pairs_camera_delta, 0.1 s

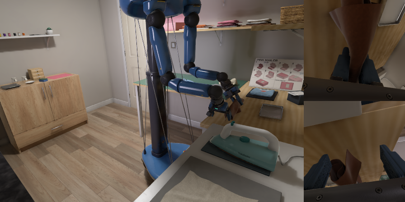R 428 93 1113, 39 63 67, -76 -19 62, 93. L 606 24 1244, 45 87 -19, 59 -45 -66, 21. Base. Camera 1380, -6 -93 -36

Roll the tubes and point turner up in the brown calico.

R: position x=+0 y=+0 z=+0 | L: position x=+1 y=-1 z=-1 rotation rx=-0.6 ry=+0.0 rz=-0.3 grip=-2 | base forward=+0 left=+0 turn_left=+0.0
